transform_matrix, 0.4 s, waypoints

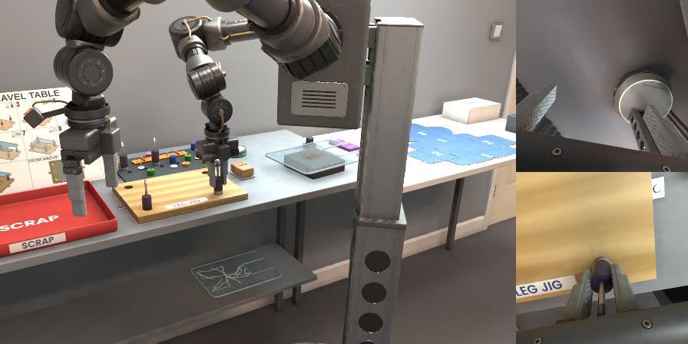R 321 -62 908, 0 0 -100, -75 -66 0, 24. L 396 494 1102, 0 0 -100, 0 -100 0, 110. Base. Camera 7 1233 1453, 14 -92 -36, -99 -16 2
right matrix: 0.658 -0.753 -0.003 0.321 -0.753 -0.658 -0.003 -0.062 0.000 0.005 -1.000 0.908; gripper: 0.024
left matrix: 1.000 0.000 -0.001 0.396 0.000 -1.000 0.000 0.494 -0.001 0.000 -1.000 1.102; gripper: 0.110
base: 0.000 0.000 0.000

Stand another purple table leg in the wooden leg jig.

right matrix: 0.657 -0.754 -0.002 0.321 -0.754 -0.657 -0.001 -0.063 0.000 0.002 -1.000 0.895; gripper: 0.018
